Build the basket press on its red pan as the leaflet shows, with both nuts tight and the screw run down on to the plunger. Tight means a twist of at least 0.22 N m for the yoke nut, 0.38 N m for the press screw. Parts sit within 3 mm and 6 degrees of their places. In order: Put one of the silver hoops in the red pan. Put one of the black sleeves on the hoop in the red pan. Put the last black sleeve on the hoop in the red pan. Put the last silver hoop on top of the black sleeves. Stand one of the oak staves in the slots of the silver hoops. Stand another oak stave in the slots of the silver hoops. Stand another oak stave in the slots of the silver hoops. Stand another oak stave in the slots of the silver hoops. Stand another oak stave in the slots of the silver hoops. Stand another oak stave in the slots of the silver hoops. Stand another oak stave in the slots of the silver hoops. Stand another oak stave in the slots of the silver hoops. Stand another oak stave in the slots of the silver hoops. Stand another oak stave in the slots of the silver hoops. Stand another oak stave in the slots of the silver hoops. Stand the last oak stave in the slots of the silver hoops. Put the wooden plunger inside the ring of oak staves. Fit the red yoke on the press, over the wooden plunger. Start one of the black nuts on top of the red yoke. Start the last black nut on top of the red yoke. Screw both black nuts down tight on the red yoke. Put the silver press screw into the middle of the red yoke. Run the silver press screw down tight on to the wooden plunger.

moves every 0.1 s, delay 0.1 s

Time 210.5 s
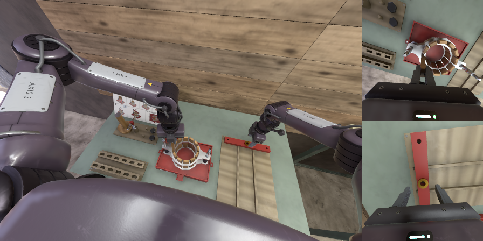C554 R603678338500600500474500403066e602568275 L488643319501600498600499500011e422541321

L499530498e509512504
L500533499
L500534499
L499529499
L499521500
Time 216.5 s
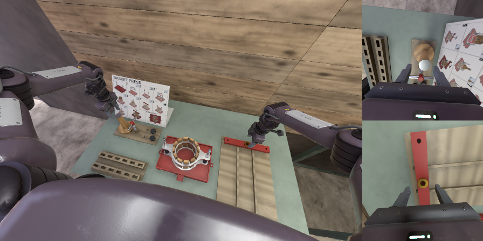C554 R603679338500600500474500403066e602569275 L399654373500600500525500597058e395550305

L501500498
hold
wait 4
L501503501
L502508503
L503516502500501501500
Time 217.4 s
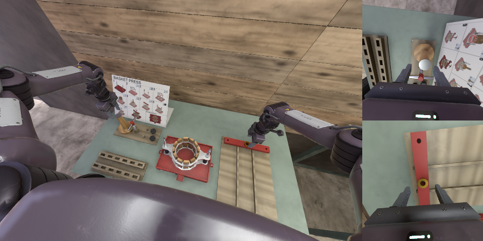C554 R603679338500600500474500403066e602569276 L399654373500600500525500597058e395551306

L503521501
L501522500
L501520499
L500514499
L501508499
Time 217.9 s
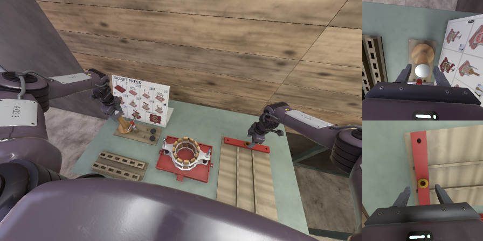C554 R603679338500600500474500403066e601569275 L400664374500600500526500597058e400556309

L501504498
hold
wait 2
L500500499500500500460
L500500499500500500460
L500500498500500500460
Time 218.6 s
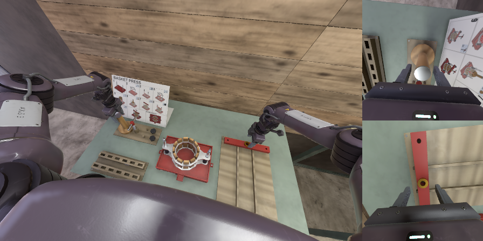C554 R603679338500600500474500403066e602569275 L400667375500600500526500597058e401558310

hold
L501500498500500500460
L501500498500500500462
hold
hold
L501496498
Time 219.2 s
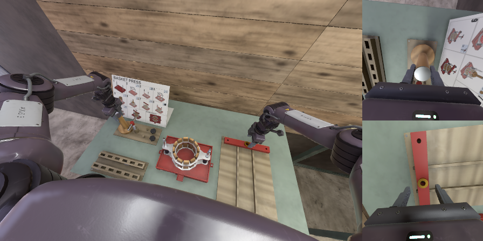C554 R603679338500600500474500403066e602569275 L400667374500600500526500597038e401558310

L501491498
L500480499
L500467499
Re496501504 L502457499e492477495
Re496501504 L503453498e493476494
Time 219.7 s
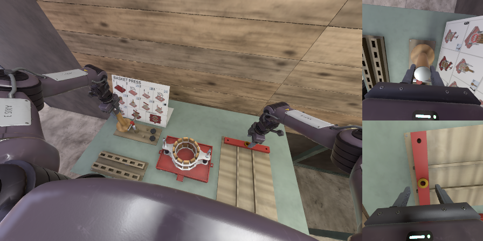C554 R603679338500600500474500403066e602569275 L400656374500600500526500597038e398553308

L504453497e492479493
L507454496e495482494
L511454495e496483494
L516455494e498485496
L523459491e499485496
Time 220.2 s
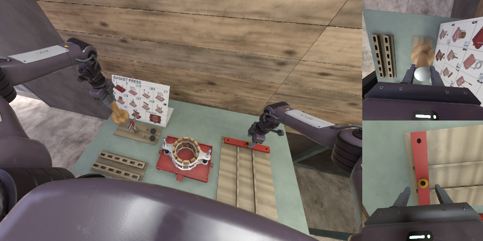C554 R603679338500600500474500403066e602568275 L404630373500600500526500597038e393542303

L531463489e502486499
L539472487e505485501
L546482485e507485503
L549491483e510488507
L550499483e513490510
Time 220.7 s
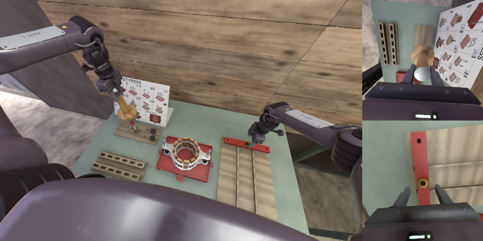C554 R603679338500600500474500403066e602568276 L423615367500600500526500597038e392534301

L550504483e515493512
L550505483e518494514
L550505483e521495516
L550504483
L550504483
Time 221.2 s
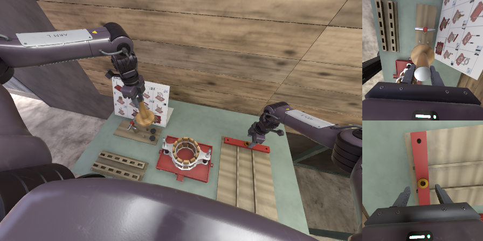C554 R603679338500600500474500403066e602568275 L451617358500600500526500597038e399530306

L550505483e531492518
L550505483e535488517
L549504483e536492516
L548505479e534498515
L546505475e533500513
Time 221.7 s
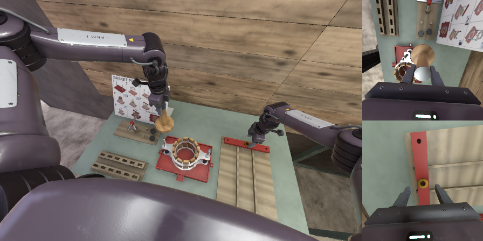C554 R603679338500600500474500403066e601568275 L478620349500600500526500597038e415527315

L542505470
L536505464
L530505460
L525504458
L519505461500500500500
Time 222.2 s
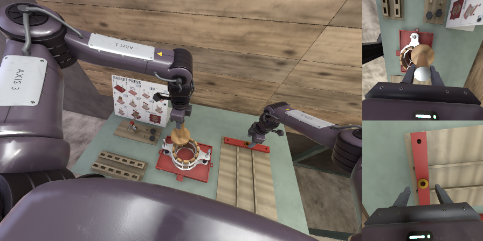C554 R603679338500600500474500403066e601568275 L499623331500600500526500597038e429528320

L514507468
L509509478e513503503
L504509489e509500501
L500506495e503502501
Le501501500
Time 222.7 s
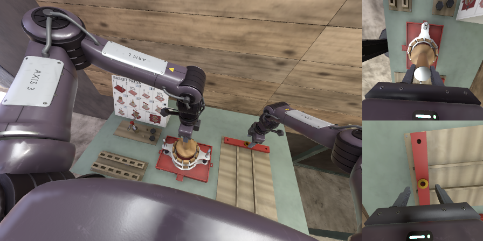C554 R603679338500600500474500403066e601568276 L505627319500600500526500597038e437530322

L499501499
hold
hold
hold
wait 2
L497500500
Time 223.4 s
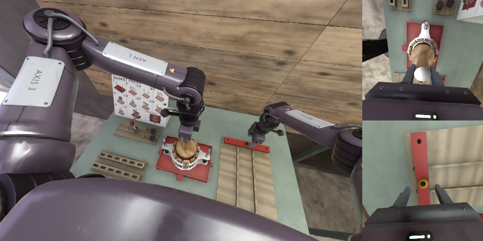C554 R603679338500600500474500403066e601568276 L505627318500600500526500597038e437531322

hold
hold
hold
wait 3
L499505500
L498511500500500499500
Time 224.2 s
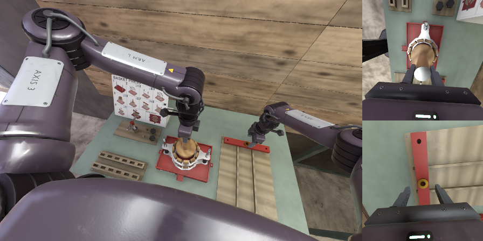C554 R603679338500600500474500403066e601568276 L505627319500600500526500597038e436531322

L498518499
L498523499
L499523499
L500520499
L499523499
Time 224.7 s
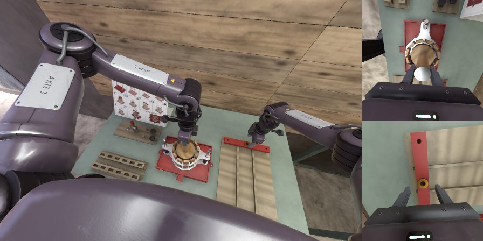C554 R603679338500600500474500403066e601568275 L504638319500600500526500597038e437536323

L499529499
L499533499e510516502
L499533499e509514502
L499527499
L499520499
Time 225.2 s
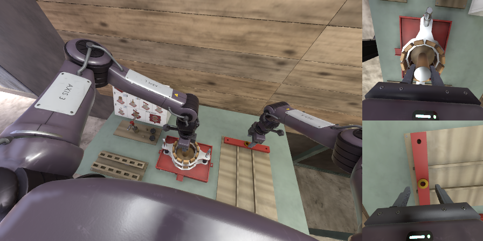C554 R603679338500600500474500403066e601569275 L504655319500600500526500597038e441545325

L499515499
L500510499
L499505499
hold
L499500499
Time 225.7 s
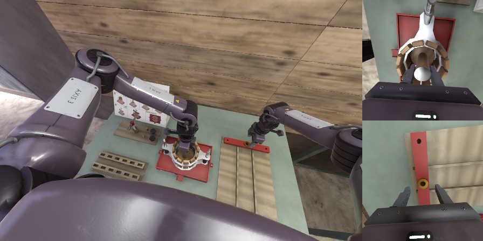C554 R603680338500600500474500403066e601569276 L504661319500600500526500597038e443550325

hold
L499501499500500500516
hold
hold
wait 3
L499499499
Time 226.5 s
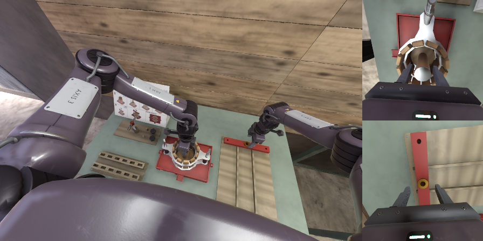C554 R603680338500600500474500403066e601569276 L504661319500600500526500597054e443550325

L500494499
L500488499
L499478499
L498472501501501500500
L493477508501506500500
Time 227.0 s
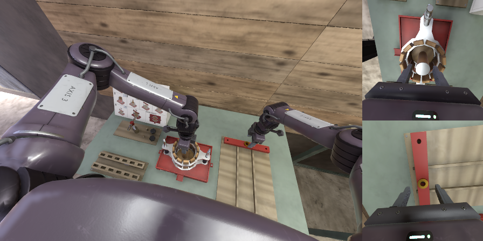C554 R603680338500600500474500403066e601569276 L504654319500600500526500597054e441547325

L488487516500512500500
L482502526499520500500e488491498
L477515533500525500500e492494498
L474521537500528500500
L474523538500529500500e492509500
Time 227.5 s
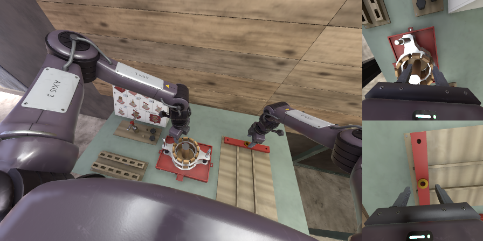C554 R603679339500600500474500403066e601568276 L495652332500600500556500583054e435540324

L471524535501530500500e487518500
Re496502503 L467526531501531500500e482525498
Re498504503 L462527525500531500500e481523496
L459526517500532500500e480519495
L457523511501531500500e476515492
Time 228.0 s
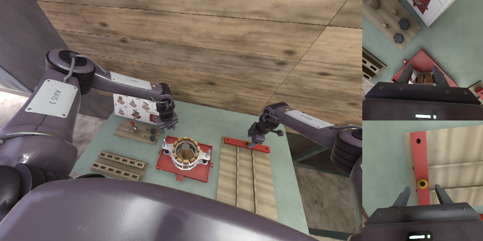C554 R603679338500600500474500403066e601569275 L478666350500600499592500538054e427550323

L454524504501530500500e473518490
L455523500501529500500e473518488
L458522499501526500500e475516487
L467520499500521500500e484515490
L476518499500516500500e492512494
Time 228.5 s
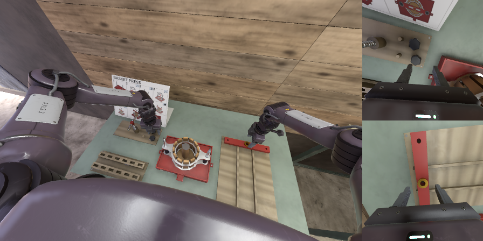C554 R603679338500600500474500403066e602568275 L454679352500600500599500486054e412559317

L487514499500509500500
L494510498500503500500
L499505498
L500502499
hold
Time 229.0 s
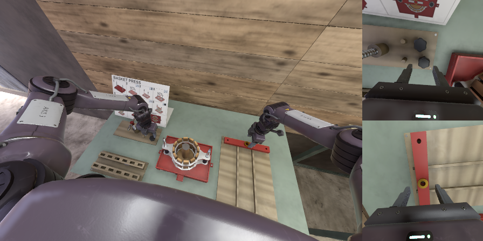C554 R603679338500600500474500403066e601569275 L449684352500600500597500475054e410563315

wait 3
L501500499
hold
L501500499
hold
hold
R499505498
